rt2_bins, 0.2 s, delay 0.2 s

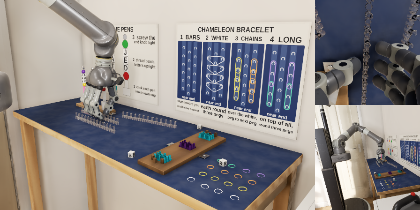R 558 72 31, -4 10 -99, -99 13 5, 19, tips 0 -22 176, 30 20 178, 0 20 178, -30 20 178. Base. Camera -156 -706 336, 78 57 -26, 59 -81 0

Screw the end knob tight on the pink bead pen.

0 126 127 142 128 128 128 221 128 128 128 128 128 128 128 128 128 128 128 128 128 128 128
